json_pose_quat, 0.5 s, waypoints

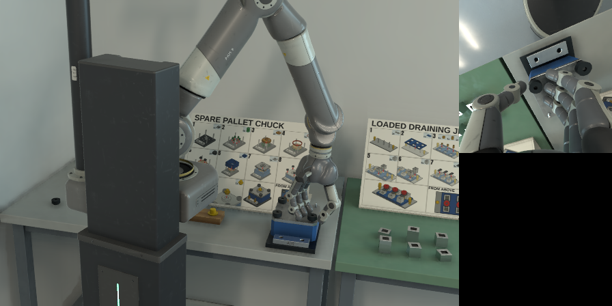R 364 -288 850, 0 3 -100, 21 98 3, 35, tips 0 -30 176, 30 28 178, 0 28 178, -30 27 178. Base. Camera -1125 -732 1575, 85 41 -34, 44 -90 3
{"arm": {"position": [0.364, -0.288, 0.850], "rotation": [0.000, 0.106, 0.994, 0.017], "gripper": 0.035, "thumb": [0.000, -0.030, 0.176], "index": [0.030, 0.028, 0.178], "middle": [0.000, 0.028, 0.178], "ring": [-0.030, 0.027, 0.178]}, "base": [0.000, 0.000, 0.000]}

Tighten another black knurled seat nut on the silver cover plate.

{"arm": {"rotation": [0.002, 0.204, 0.979, 0.017], "gripper": 0.010, "thumb": [0.000, -0.022, 0.175], "index": [0.030, 0.019, 0.178], "middle": [0.000, 0.022, 0.178], "ring": [-0.030, 0.020, 0.177]}, "base": [0.000, 0.000, -0.001]}
